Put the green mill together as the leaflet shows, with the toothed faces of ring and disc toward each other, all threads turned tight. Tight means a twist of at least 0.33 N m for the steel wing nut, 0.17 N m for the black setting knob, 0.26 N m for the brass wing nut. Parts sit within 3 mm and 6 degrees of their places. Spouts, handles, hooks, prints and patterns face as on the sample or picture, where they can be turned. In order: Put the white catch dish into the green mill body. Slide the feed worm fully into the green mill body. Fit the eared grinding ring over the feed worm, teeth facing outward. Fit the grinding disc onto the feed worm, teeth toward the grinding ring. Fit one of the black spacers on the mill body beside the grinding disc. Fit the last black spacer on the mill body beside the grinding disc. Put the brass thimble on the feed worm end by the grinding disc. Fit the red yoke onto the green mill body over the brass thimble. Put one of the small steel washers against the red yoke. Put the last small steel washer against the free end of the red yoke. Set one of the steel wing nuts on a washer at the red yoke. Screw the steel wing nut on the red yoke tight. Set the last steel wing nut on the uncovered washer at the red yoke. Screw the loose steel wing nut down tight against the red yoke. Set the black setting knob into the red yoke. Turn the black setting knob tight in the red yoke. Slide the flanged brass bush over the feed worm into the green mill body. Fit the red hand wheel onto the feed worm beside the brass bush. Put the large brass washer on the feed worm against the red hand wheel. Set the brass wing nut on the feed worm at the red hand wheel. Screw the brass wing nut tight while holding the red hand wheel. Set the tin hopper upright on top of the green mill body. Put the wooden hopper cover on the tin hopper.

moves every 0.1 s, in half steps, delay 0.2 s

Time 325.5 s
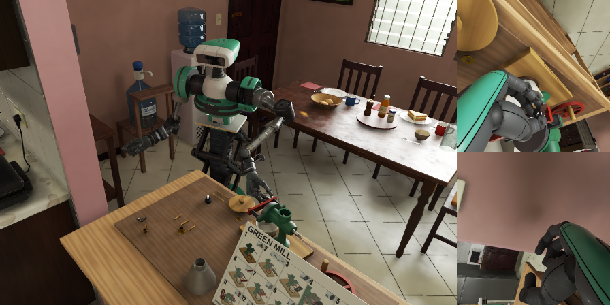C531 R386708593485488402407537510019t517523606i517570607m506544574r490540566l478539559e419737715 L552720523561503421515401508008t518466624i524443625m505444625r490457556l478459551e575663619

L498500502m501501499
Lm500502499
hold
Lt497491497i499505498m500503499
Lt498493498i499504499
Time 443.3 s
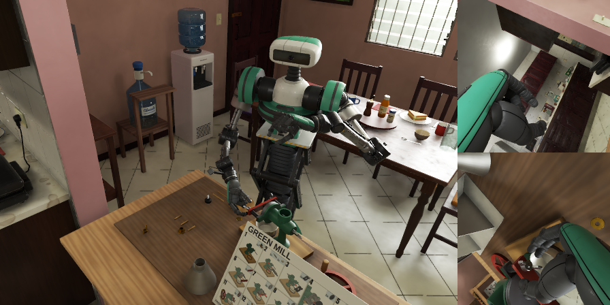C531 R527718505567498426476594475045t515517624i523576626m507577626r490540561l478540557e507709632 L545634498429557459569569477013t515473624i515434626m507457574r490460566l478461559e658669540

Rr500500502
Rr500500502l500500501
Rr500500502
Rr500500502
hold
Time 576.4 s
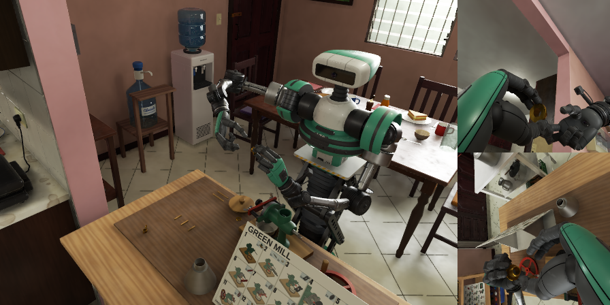C531 R515639502578522441441559445033t515523625i524571625m506571625r490540566l479539559e510629627 L531646490422481559514587546023t515472624i523434626m507435625r490457556l478458551e639709505

L550498466517518469500
L562498457517518469500
L570498451519516469500
L574498448519514469500e590460450
L574498450521514469500e584460464
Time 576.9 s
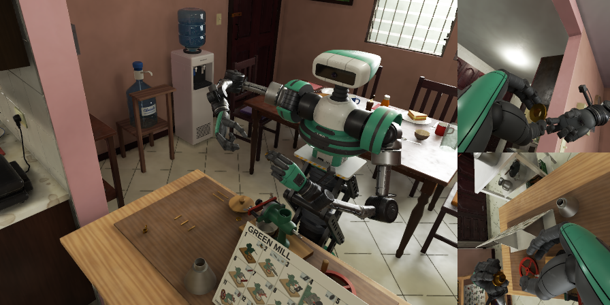C531 R515639502578522441441559445033t515523625i524571625m506571625r490540566l479539559e510629627 L545646480428491568543572554023t515472624i523434626m507435625r490457556l478458551e660702487

L574498448521514469500e581456470
L574500448521512469500e577456476
L572502451523512471500e573454481
L568512453523512471500e566460491
L560538457521510473500e552476506
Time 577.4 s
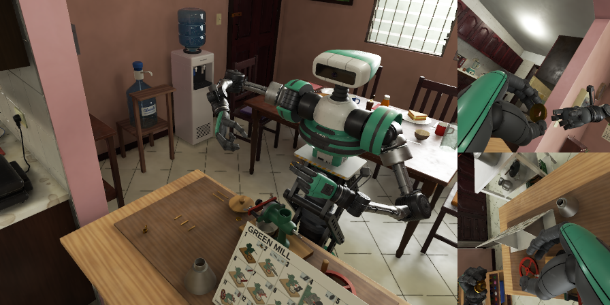C531 R515639502578523441441559445033t515523625i524571625m506571625r490540566l479539559e510629627 L567646466435497576567543560023t515472624i523434626m507435625r490457556l478458551e682691480

L550566464519508475500e541492516
L533592476515506479500e527508523
L517606487511504485500e513518527
L510612494508502490500e503524530
L508612496508502490500e499524526
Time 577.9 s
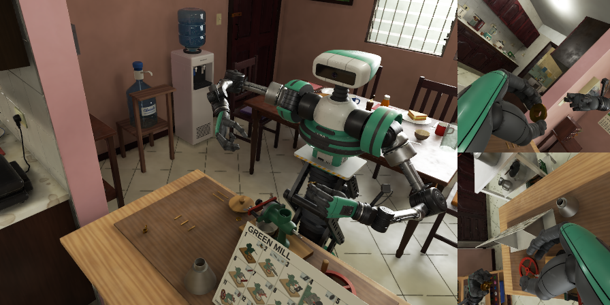C531 R515639502578523441441559445033t515523625i524571625m506571625r490540566l479539559e510629627 L576664460438497578576522561023t515472624i523434626m507435625r490457556l478458551e691689484

L508614496508502490500e495524522
L508614494508502490500e491522520
L508612494508502490500e487520517
L508610494508502490500e483520515
L510610494508500490500e480520511
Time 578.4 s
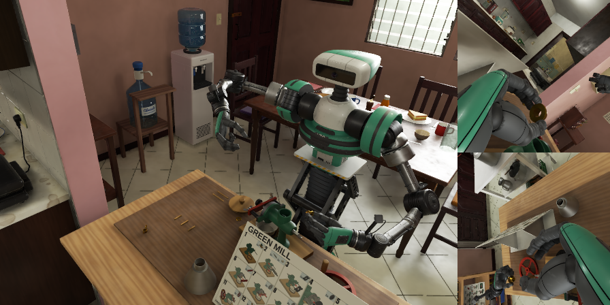C531 R515639502578523441441559445033t515523625i524571625m506571625r490540566l479539559e510629627 L579693458439497579579511561023t515472624i523434626m507435625r490457556l478458551e689695490

L508604494508500490500
L506586496506502492500
L504564498504502494500
L504536498
hold
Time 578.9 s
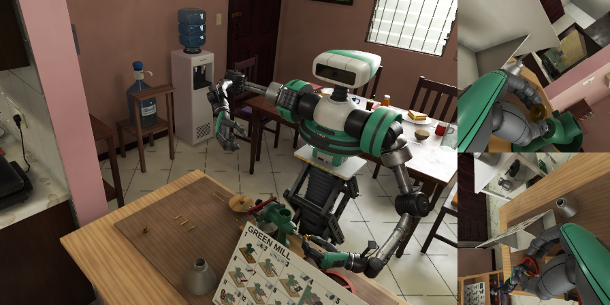C531 R515639502578523441441559445033t515523625i524571625m506571625r490540566l479539559e510629627 L581718457440497580580501560023t515472624i523434626m507435625r490457556l478458551e684700492

hold
hold
L495502514500500498500
L487504527500500496500
L482504533
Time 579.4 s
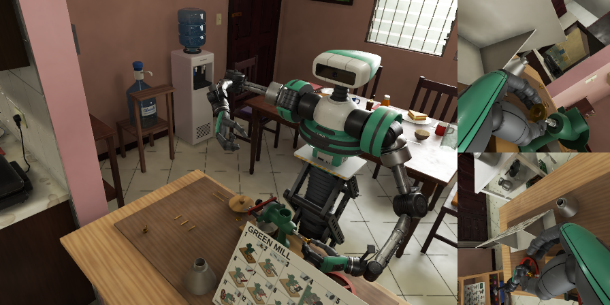C531 R515639502578523441441559445033t515523625i524571625m506571625r490540566l479539559e510629627 L580720458440497580580500560023t515472624i523434626m507435625r490457556l478458551e683700493

L481502529
L489500519
L496500506
hold
hold
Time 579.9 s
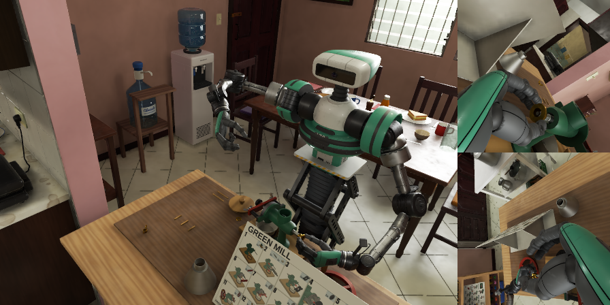C531 R515639502578523441441559445033t515523625i524571625m506571625r490540566l479539559e510629627 L577720463440498580580499560023t515472624i523434626m507435625r490457556l478458551e684701495

L498500504500498500500
L494500508
L492500510
L492500510
hold
L498500502
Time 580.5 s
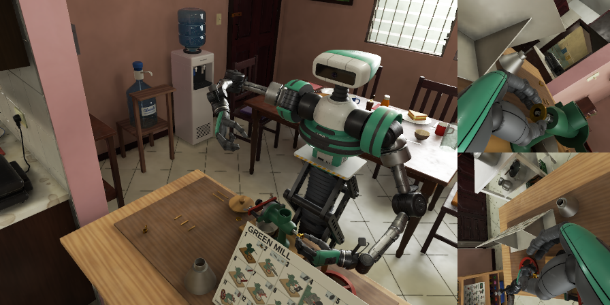C531 R515639502578523441441559445033t515523625i524571625m506571625r490540566l479539559e510629627 L576721465439498579579499561023t515472624i523434626m507435625r490457556l478458551e684702496

hold
hold
L496500504
L494500508
L493498512
L493498512e504498500
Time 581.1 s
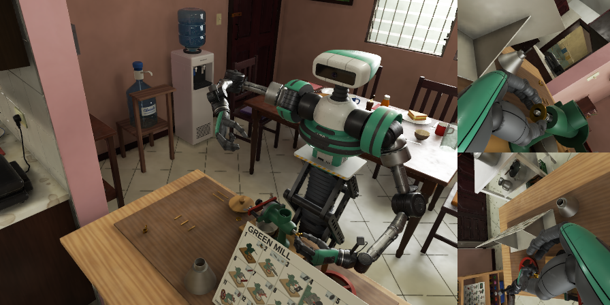C531 R515639502578523441441559445033t515523625i524571625m506571625r490540566l479539559e510629627 L575721466439498579579499561023t515472624i523434626m507435625r490457556l478458551e684702496

L492500510
L492500508
hold
L498500504
hold
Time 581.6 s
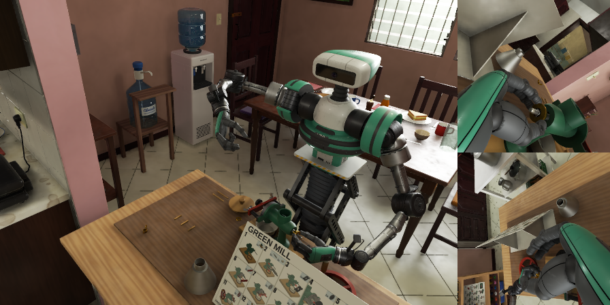C531 R515639502578523441441559445033t515523625i524571625m506571625r490540566l479539559e510629627 L573721468439498579579499561023t515472624i523434626m507435625r490457556l478458551e684702497

hold
L498498504
L496498506
L496498506
hold
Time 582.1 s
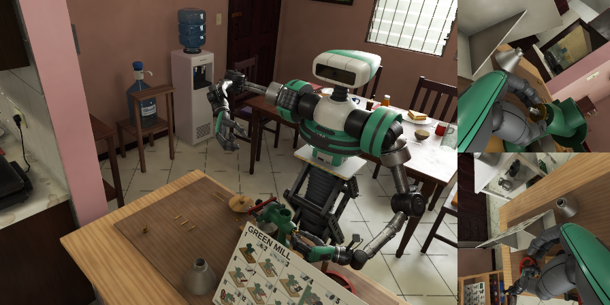C531 R515639502578523441441559445033t515523625i524571625m506571625r490540566l479539559e510629627 L573721469439498579579499561023t515472624i523434626m507435625r490457556l478458551e684703497

hold
hold
L498500502t500486497i500509497m499505499
L498502502
hold
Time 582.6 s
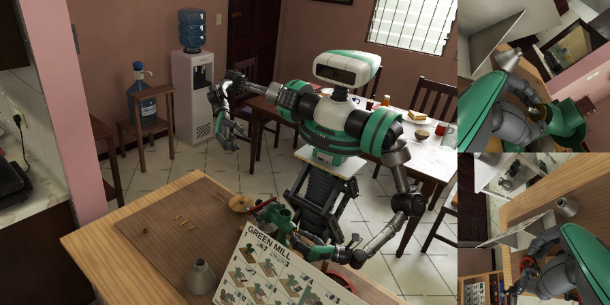C531 R515639501578523441441559445033t515523625i524571625m506571625r490540566l479539559e510629627 L573721469439498579579499561023t515473624i524434626m507435625r490457556l478458551e684703497

L500500504
L500498504
hold
L498498504t502485496m500505498
L498498502
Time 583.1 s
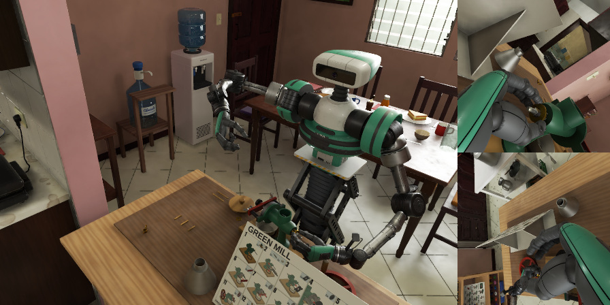C531 R515639501578523441441559445033t515523625i524571625m506571625r490540566l479539559e510629627 L573721469439498579579499561023t514473625i525435625m506435626r490457556l478458551e684703497

L496498502
hold
L496500502
L498502502t503485497i498508498
hold
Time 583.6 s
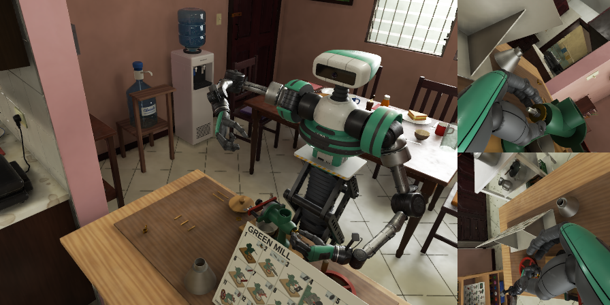C531 R515639501578523441441559445033t515523625i524571625m506571625r490540566l479539559e510629627 L572721469439498579579499561022t514473625i525435625m506435625r490457556l478458551e684703497

hold
hold
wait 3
L498502504
L500502504
L500500504
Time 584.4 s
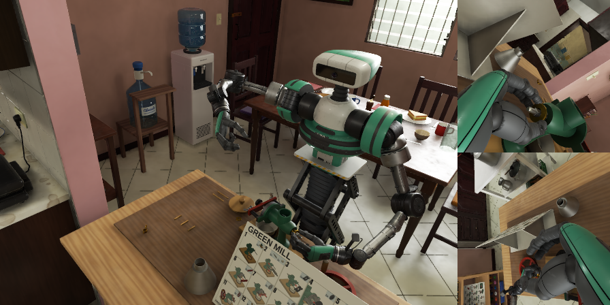C531 R515639502578523441441559445033t515523625i524571625m506571625r490540566l479539559e510629627 L573721469439498579579499561023t515473625i524435625m506435625r490457556l478458551e684703497

L500498504
L500496504
L498496504
L496496502
hold
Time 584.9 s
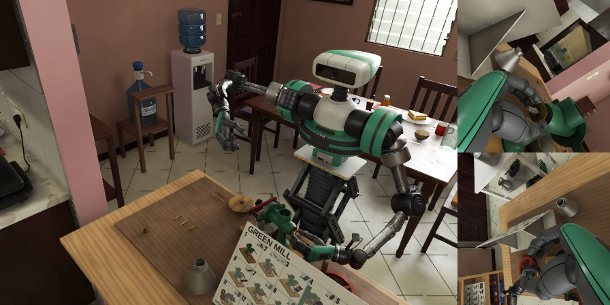C531 R515639501578523441441559445033t515523625i524571625m506571625r490540566l479539559e510629627 L573720469439498579579499561023t516472625i524434625m506435625r490457556l478458551e684703497

L496500498
L496502498
L498502498
L500502500t501485495m500503499
L502502500
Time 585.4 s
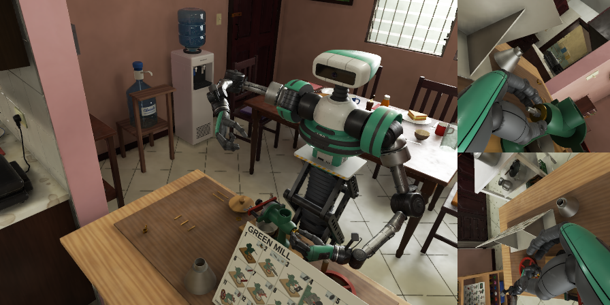C531 R515639502578523441441559445033t515523625i524571625m506571625r490540566l479539559e510629627 L572721469439498579579499561023t515473625i524435625m506435625r490457556l478458551e683703497

hold
L500498500
hold
hold
hold
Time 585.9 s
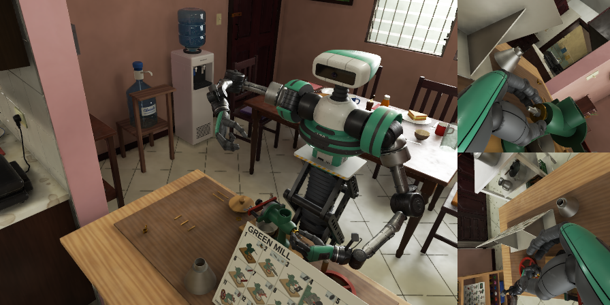C531 R515639502578523441441559445033t515523625i524571625m506571625r490540566l479539559e510629627 L572721469439498579579499561023t515472624i524434625m506435625r490457556l478458551e684703497

L498498504
L496498506
hold
hold
hold
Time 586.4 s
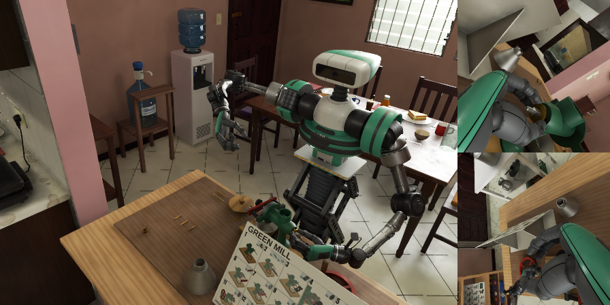C531 R515639502578523441441559445033t515523625i524571625m506571625r490540566l479539559e510629627 L572721470439498579579499561023t515472624i524434625m506434625r490457556l478458551e684703497

L500500500t501493499i499505499m500503500
Lt501500500i500501500m500501500
Lt500501500i500499500m500499500
Lt500501500i500498500m500498500
Lt500501500i500497500m500497500
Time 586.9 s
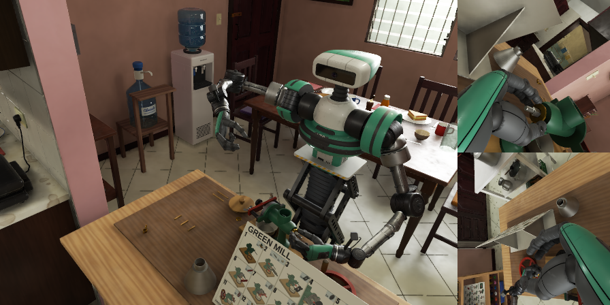C531 R515639502578523441441559445033t515523625i524571625m506571625r490540566l479539559e510629627 L572721470439498579579499561026t515475625i524433626m506434626r490457556l478458551e684703497

Lt500502500i500497500m500497500
Lt500506500i500494500m500494500r500502504l500501503
Lr500501504
Lr500502507l501502506
Lr500500504l500501504
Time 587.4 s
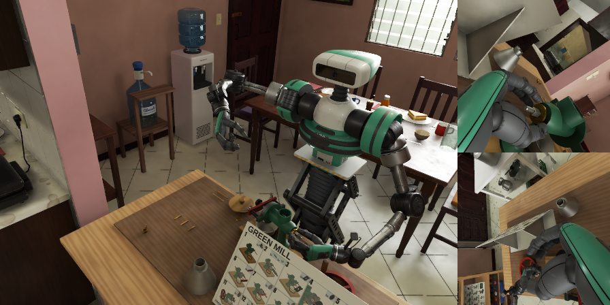C531 R515639502578523441441559445033t515523625i524571625m506571625r490540566l479539559e510629627 L572721470439498579579499561038t515480625i524426626m506427626r490458559l478459553e684703497

Lm500500499r500500503l500500503
Lm500500499r500500502l500500502
Lr500500502
hold
Lr500500502l501500501
Lr500501501
Lr500501501
L504500496l500501501
L509498488
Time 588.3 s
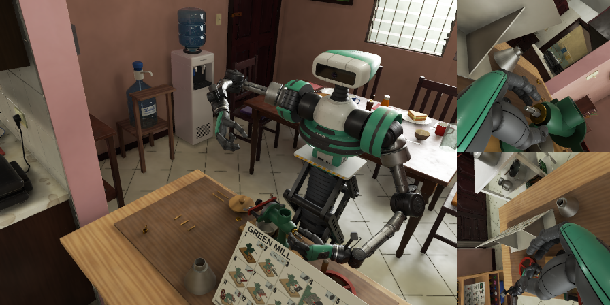C531 R515639502578523441441559445033t515523625i524571625m506571625r490540566l479539559e510629627 L572721470439498579579499561039t515481625i524426626m506426625r490459566l479460559e684703497

L511498483
hold
hold
hold
Lt500496500i500504500m500502500
